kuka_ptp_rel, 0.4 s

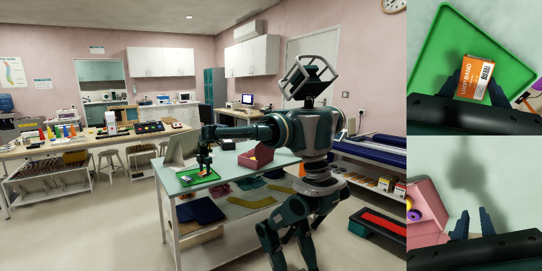R joints 91 38 -93 78 -86 95 20, 523 -234 142, -13 -5 -99, 34 -94 0, 22. L joints 94 67 -119 90 -88 65 129, 444 428 22, 0 0 -100, -96 -29 0, 55. Torso joints 365. Base. Camera -675 944 609, 88 -41 -26, -43 -90 -5

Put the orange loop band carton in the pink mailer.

L: PTP_REL {A1 0.56, A2 0.32, A3 0.29, A4 0.43, A5 -0.01, A6 0.82, A7 0.06}
L: GRIP(47.4)
